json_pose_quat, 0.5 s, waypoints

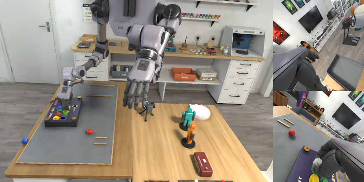R 338 -290 988, 2 1 -100, 96 30 2, 16, tips 15 31 124, 22 62 125, 5 62 125, -12 42 56, -28 40 51. L 589 255 1362, 0 0 -100, -100 0 0, 96, tips 15 12 123, 26 -105 124, 5 -106 125, -16 -106 122, -40 -102 103. Base. Camera 1159 477 1723, -82 -31 -48, -39 92 7
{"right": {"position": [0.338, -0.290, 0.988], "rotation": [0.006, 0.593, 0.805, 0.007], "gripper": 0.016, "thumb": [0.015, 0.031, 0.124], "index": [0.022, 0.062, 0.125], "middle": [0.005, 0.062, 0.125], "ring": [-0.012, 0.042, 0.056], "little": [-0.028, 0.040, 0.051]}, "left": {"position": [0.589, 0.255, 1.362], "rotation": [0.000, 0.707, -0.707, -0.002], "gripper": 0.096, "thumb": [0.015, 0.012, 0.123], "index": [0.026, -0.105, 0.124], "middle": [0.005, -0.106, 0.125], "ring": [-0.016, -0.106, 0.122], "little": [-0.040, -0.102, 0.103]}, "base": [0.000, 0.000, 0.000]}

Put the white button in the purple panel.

{"right": {"position": [0.337, -0.289, 0.988], "rotation": [0.006, 0.593, 0.805, 0.006], "gripper": 0.002, "thumb": [0.016, 0.044, 0.120], "index": [0.022, 0.057, 0.123], "middle": [0.005, 0.055, 0.122], "little": [-0.027, 0.040, 0.051]}, "left": {"position": [0.589, 0.256, 1.362], "rotation": [0.000, 0.707, -0.707, 0.000]}, "base": [-0.028, 0.051, -0.204]}
